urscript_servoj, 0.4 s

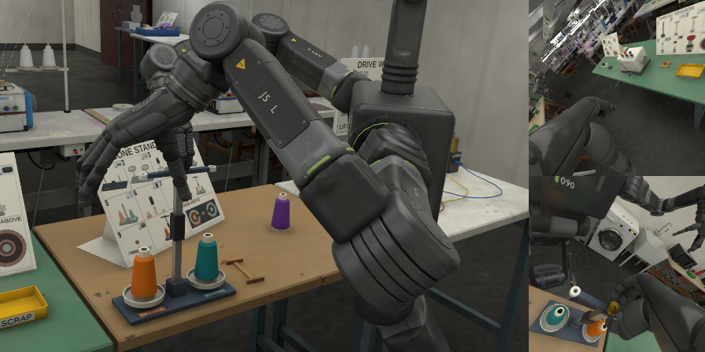R joints 117 24 -118 84 -26 71 95, 422 -45 337, 0 0 -100, -57 82 0, 33, tips 15 23 124, 24 71 125, 6 70 125, -10 41 66, -22 39 59. L joints 115 91 -74 121 84 -100 43, 333 432 452, 0 -1 -100, -96 -29 1, 96, tips 15 12 123, 21 -106 124, 4 -106 125, -13 -107 122, -28 -104 102. Torso joints 378. Base. Camera 93 1070 711, 12 -94 -32, -99 -15 7
servoj([2.0350, 0.4248, -2.0556, 1.4578, -0.4551, 1.2366, 1.6591]) # right
rq_move(168) # right
set_thumb([0.015, 0.023, 0.124]) # right
set_index([0.024, 0.071, 0.125]) # right
set_middle([0.006, 0.070, 0.125]) # right
set_ring([-0.010, 0.041, 0.066]) # right
set_little([-0.022, 0.039, 0.059]) # right
servoj([2.0024, 1.5817, -1.2856, 2.1074, 1.4689, -1.7367, 0.7540]) # left
rq_move(0) # left
set_thumb([0.015, 0.012, 0.123]) # left
set_index([0.021, -0.106, 0.124]) # left
set_middle([0.004, -0.106, 0.125]) # left
set_ring([-0.013, -0.107, 0.122]) # left
set_little([-0.028, -0.104, 0.102]) # left
set_torso([0.378])
set_base([0.000, 0.000, 0.0000])

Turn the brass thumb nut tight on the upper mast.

servoj([1.9192, 0.1478, -1.9533, 1.1307, -0.6094, 1.8480, 0.9294]) # right
rq_move(170) # right
set_little([-0.022, 0.039, 0.060]) # right
servoj([2.0025, 1.5802, -1.2853, 2.1088, 1.4694, -1.7382, 0.7569]) # left
set_base([0.000, 0.000, 0.0001])
